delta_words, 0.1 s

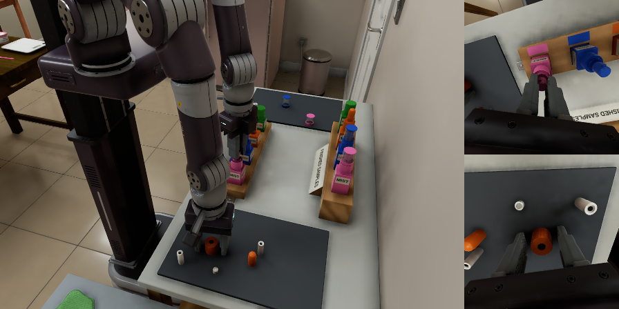R -43 628 458, -1 100 0, -99 -1 15, 48. L 16 528 674, 0 100 0, 68 0 74, 15. Base. Camera 646, 0 62 78, 100 -1 0

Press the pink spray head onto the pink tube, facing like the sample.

R right 0 L down 2 tipaway 0 close 7 B500500500
